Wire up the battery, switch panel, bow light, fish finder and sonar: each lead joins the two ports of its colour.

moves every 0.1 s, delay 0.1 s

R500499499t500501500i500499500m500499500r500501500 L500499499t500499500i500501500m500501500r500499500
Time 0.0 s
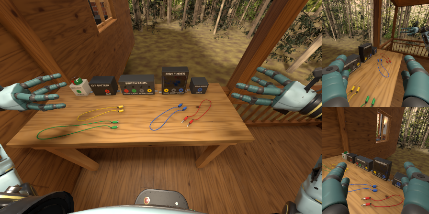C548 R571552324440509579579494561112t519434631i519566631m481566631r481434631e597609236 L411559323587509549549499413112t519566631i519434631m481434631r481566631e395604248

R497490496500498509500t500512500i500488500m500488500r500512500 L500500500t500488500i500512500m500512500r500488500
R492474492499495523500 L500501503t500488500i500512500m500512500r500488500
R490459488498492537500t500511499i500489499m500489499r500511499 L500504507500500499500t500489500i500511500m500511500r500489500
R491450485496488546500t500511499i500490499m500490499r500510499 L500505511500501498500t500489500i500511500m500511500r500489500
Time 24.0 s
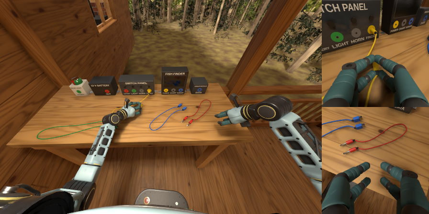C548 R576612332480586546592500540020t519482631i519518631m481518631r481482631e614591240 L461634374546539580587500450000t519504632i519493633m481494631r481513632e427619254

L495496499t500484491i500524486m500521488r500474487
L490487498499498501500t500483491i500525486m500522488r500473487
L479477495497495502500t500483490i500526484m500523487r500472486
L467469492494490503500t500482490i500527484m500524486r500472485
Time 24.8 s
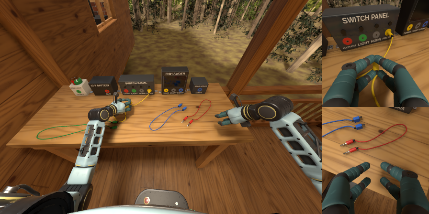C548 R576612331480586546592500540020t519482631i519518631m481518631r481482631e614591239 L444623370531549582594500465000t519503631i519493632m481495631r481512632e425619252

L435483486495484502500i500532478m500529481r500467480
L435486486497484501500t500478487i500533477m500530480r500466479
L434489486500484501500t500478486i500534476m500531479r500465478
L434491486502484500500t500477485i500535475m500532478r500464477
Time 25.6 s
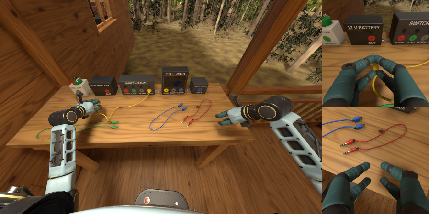C548 R576612331480587546592500540020t519482631i519518631m481518631r481482631e614591239 L400615362499549587600500501000t519503631i519493632m481495631r481511632e418618246

L462507498509486501500t500474482i500539469m500536472r500460471
L472511502507490501500t500473481i500540468m500537471r500459470
L483509504504494501500i500541467m500538470r500459469
L492505502t500472480i500541466m500538469r500458468
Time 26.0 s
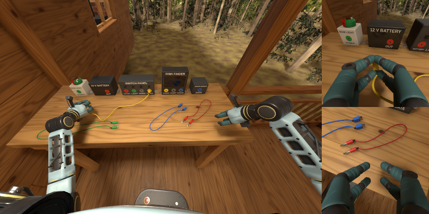C548 R576612331480587546592500540020t519482631i519518631m481518631r481482631e614591239 L387618362485540590599500516000t519502631i519493632m481495631r481511632e420619243

hold
hold
hold
hold
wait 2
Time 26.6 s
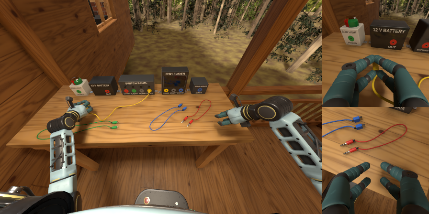C548 R576612331480587546592500540020t519482631i519518631m481518631r481482631e614591239 L385619362483539590598500518000t519502631i519493632m481495631r481511632e421619244

hold
L501499499 B500499499
B501493497
B503483493
B506473488
B508463484
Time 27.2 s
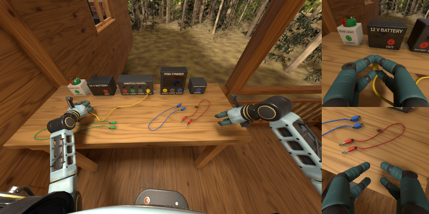C548 R577612331481587546592499540020t519482631i519518631m481518631r481482631e616591240 L386619362484539590598499518000t519502631i519493632m481495631r481511632e423619244

B509454480
B510447477
B510442474
L500499499 B511438472
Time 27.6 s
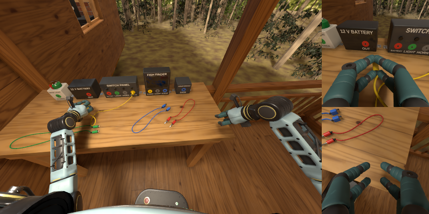C548 R577612331480587546592500540020t519482631i519518631m481518631r481482631e618591238 L386619362484540590598500518000t519502631i519493632m481495631r481511632e426619245

B512436471
B512435472
B511436472
B511440473
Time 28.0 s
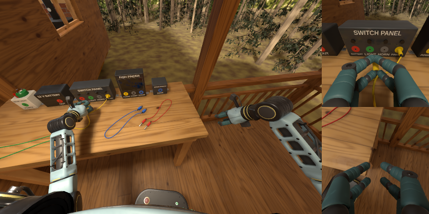C548 R576612331480587546592500540020t519482631i519518631m481518631r481482631e614591239 L386619362483539590598500518000t519502631i519493632m481495631r481511632e421619244

B510445476
B509451479
B508459482
B506468485
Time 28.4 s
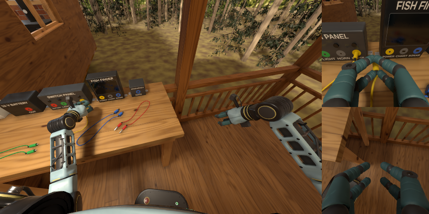C548 R576612331480586546592500540020t519482631i519518631m481518631r481482631e614591239 L385618362483539590598500518000t519502631i519493632m481495631r481511632e421619244

B504478490
B502489495
hold
hold
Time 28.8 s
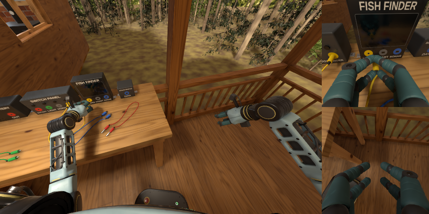C548 R575612331480586546592500540020t519482631i519518631m481518631r481482631e613591239 L385618362483539590598500518000t519502631i519493632m481495631r481511632e420619244

hold
Li500541465
hold
hold
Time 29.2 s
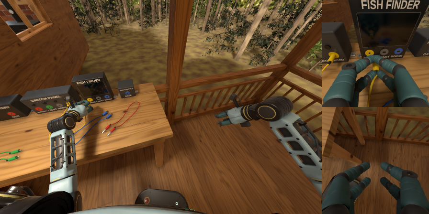C548 R577612331480587546592500540020t519482631i519518631m481518631r481482631e615591239 L386619362484539590598500518000t519502631i519493632m481495631r481511632e422619244

hold
hold
Lt500494494i500517489m500533476r500464475
Lt500513500i500493499m500526484r500472484
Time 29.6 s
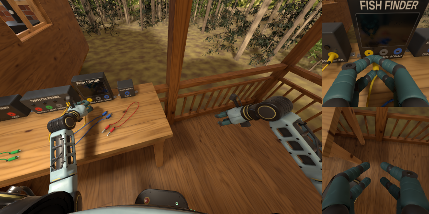C548 R576612331480587546592500540020t519482631i519518631m481518631r481482631e614591239 L386619362483539590598500518000t519502631i519493632m481495631r481511632e421619244

Lt500513500
Lt500513501i500492500
Li500491500
Li500492500
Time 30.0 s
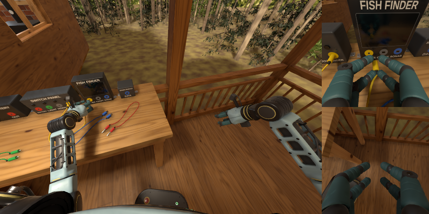C548 R576612331480587546592500540020t519482631i519518631m481518631r481482631e614591239 L386619362483539590598500518012t519515631i519488631m481495631r481512632e421619244

hold
hold
hold
L494506504501500500500
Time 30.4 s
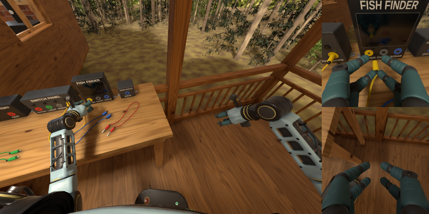C548 R576612331480587546592500540020t519482631i519518631m481518631r481482631e614591239 L386619362483539590598500518023t519519631i519481631m481495631r481512632e421619244

L489512509503501501500
L484516515504502501500
L483516518505502502500
L485512517505502501500
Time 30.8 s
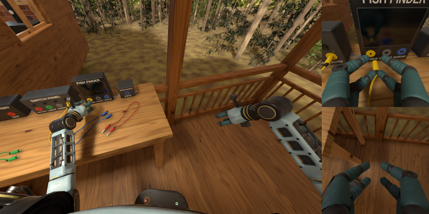C548 R576612331480587546592500540020t519482631i519518631m481518631r481482631e614591239 L383622365484537591599500517023t519519631i519480631m481495631r481512632e419618245

L490508514
L494503509502501501500
hold
hold
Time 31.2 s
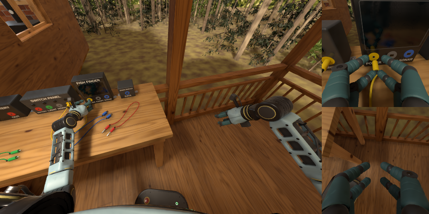C548 R576612331480587546592500540020t519482631i519518631m481518631r481482631e615591239 L379625371486533593599501515023t519519631i519480631m481495631r481512632e415616248

L500499499
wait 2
L500499500
L499499503
L498499505
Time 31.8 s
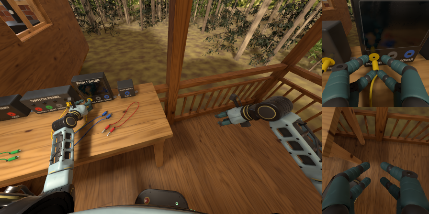C548 R576612331480587546592500540020t519482631i519518631m481518631r481482631e614591239 L379625371486533593599501515023t519519631i519480631m481495631r481512632e415616249

L498499506
L498499506
L498499505
L498499505
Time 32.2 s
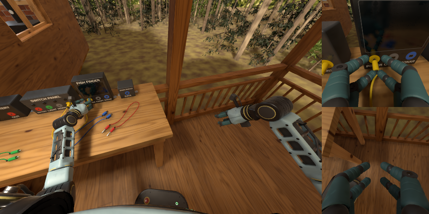C548 R576612331480587546592500540020t519482631i519518631m481518631r481482631e614591239 L378625373486533593599501515023t519519631i519480631m481495631r481512632e414615251

L498499506
L498500507
L498500508501499500500
L498500509
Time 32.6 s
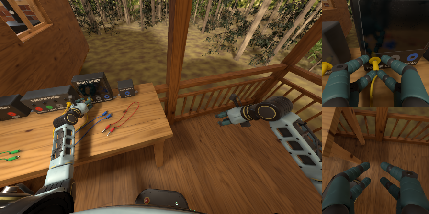C548 R576612331480586546592500540020t519482631i519518631m481518631r481482631e614591240 L378625375486533593599501515023t519519631i519480631m481495631r481512632e414615253

L497500510
L497500509
hold
hold
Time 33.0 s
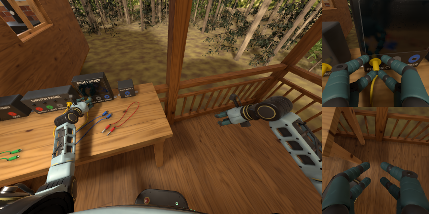C548 R576612332480586546592500540020t519482631i519518631m481518631r481482631e614591241 L377625377485533593599501516023t519519631i519480631m481496630r481512632e414615256

Lm500518490r500479490
Lm500516492r500481492
hold
L499500506
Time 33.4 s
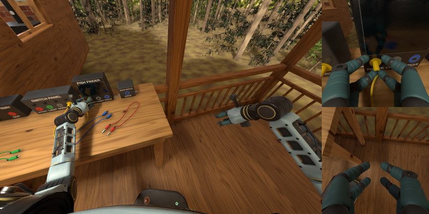C548 R576612332480586546592500540020t519482631i519518631m481518631r481482631e614591241 L377625377485533593599501516023t519519631i519480631m481496630r481513632e414615256

L500500503
L501500500
L502500497
L502500496
L502500496
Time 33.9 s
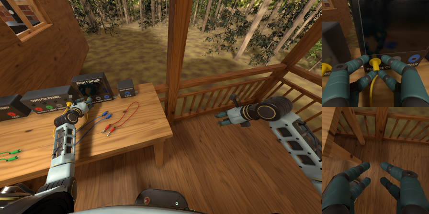C548 R576612332480587546592500540020t519482631i519518631m481518631r481482631e614591240 L377625376485533593599501516023t519519631i519480631m481496630r481513632e414615254

hold
Lr500481492
Lr500482492
hold
Lr500482493
Lt500499500i500502500m500484500r500506498
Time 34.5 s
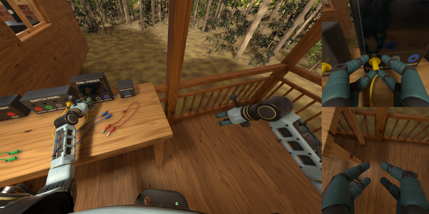C548 R576612331480587546592500540020t519482631i519518631m481518631r481482631e615591239 L378625375485532594599501516023t519519631i519480631m481495631r481513633e415615253

L500499498m500482500r500507497
Lm500482499r500508497
Lm500493500r500504499
L500495496m500501500r500500501
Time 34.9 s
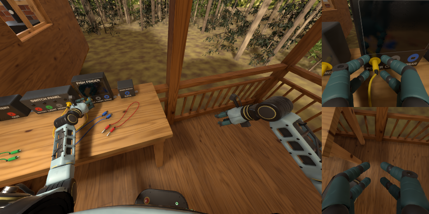C548 R576612331480587546592500540020t519482631i519518631m481518631r481482631e614591239 L377625375485532593599501516021t519518631i519482631m481478630r481519630e414615253

L500488489
L501481481497503500500m500503500
L504477475493508499500
L508478473489513499500
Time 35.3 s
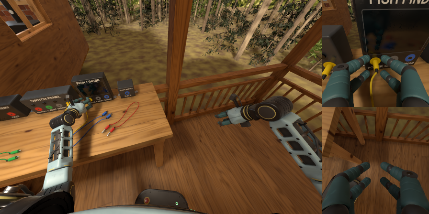C548 R576612331480587546592500540020t519482631i519518631m481518631r481482631e614591239 L378621371486534593599501514020t519518631i519482631m481481631r481518631e414615251

L512481473486516499500
L516486475486518500500
L520490476487520500500
L525495477490522501500
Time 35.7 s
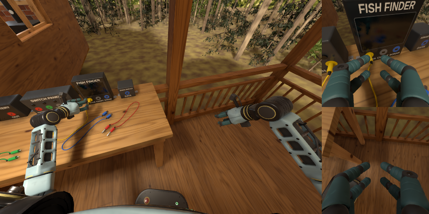C548 R576612331480587546592500540020t519482631i519518631m481518631r481482631e615591239 L382616363503548588600502496020t519518631i519482631m481481631r481518631e405612245

L529500478494524500500
L530504480499524499500
L529508483503524498500
L526512488507522497500
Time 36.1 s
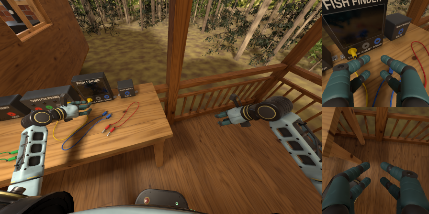C548 R576612331480587546592500540020t519482631i519518631m481518631r481482631e615591239 L392616356525553581595501470020t519518631i519482631m481481631r481518631e400609241

L521514492509520495500
L516515495509517494500
L511516496508513495500
L507514497506509496500
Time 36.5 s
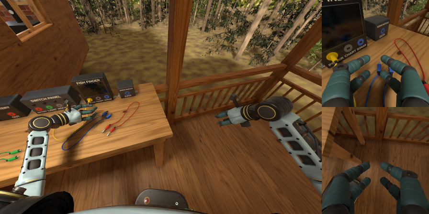C548 R576612331480587546592500540020t519482631i519518631m481518631r481482631e614591240 L399620353543545578587500452020t519518631i519482631m481481631r481518631e402610240

L503509498
hold
hold
hold
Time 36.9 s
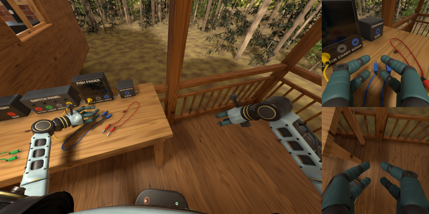C548 R576612331480587546592500540020t519482631i519518631m481518631r481482631e615591239 L401624352551539577583500445020t519518631i519482631m481481631r481518631e404611241

L503505502
L506511506
L508518509
L508521510500499500500
L507521509
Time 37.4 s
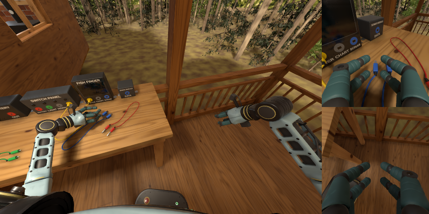C548 R576612331480587546592500540020t519482631i519518631m481518631r481482631e615591240 L402626354551539577583500445020t519518631i519482631m481481631r481518631e405612242

L506519506
L504516503
L502512501
hold
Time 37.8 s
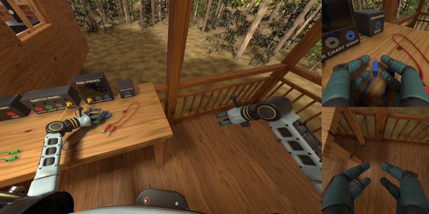C548 R576612331480587546592500540020t519482631i519518631m481518631r481482631e614591239 L404634357550539577584500445020t519518631i519482631m481481631r481518631e407613244

hold
L500504500
Lm500501501
hold
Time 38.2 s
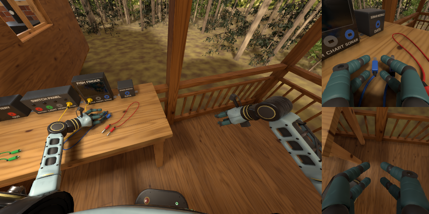C548 R576612332480586546592500540020t519482631i519518631m481518631r481482631e614591240 L404635358550539577584500446020t519518631i519482631m481482631r481518631e407613246

hold
Lt500495500i500505500m500505500r500495500
L499504500m500505500
Lt500495500i500505500m500506500
Lt500495500i500505500m500507500r500494500
Lt500495500i500505500m500507499r500493499
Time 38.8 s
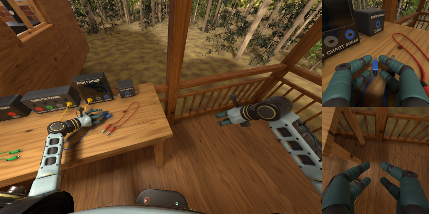C548 R576612332480586546592500540020t519482631i519518631m481518631r481482631e614591240 L404635358550539577584500446012t519514631i519486631m481483632r481517632e407613246

Lt500495500i500505500m500508499r500493499
Lt500494500i500505500m500508499r500492499
Lt500495500i500505500m500507499
Lt500494500i500505500m500507499r500492499
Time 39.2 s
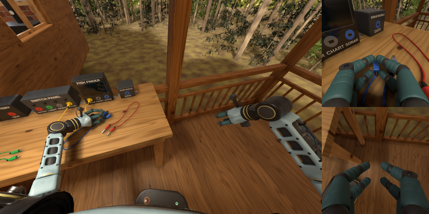C548 R576612332480586546592500540020t519482631i519518631m481518631r481482631e614591240 L404635358550538577584500445000t519507631i519492631m481489632r481516632e407613246

Lt500494500i500506500m500506500r500494499
Lt500495499i500507499m500501499r500497498
Lt500494497i500509496m500507497r500490496
Lt500484491i500523487m500520489r500475489
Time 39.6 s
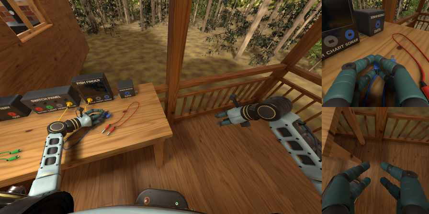C548 R576612332480586546592500540020t519482631i519518631m481518631r481482631e614591240 L404635358551538577584500445000t519505633i519492633m481493632r481515633e407613246

Lt500475484i500535475m500533478r500462478
Lt500470479i500542465m500539468r500455468
L498503501i500542465m500537469
L499496501t500471479r500456468
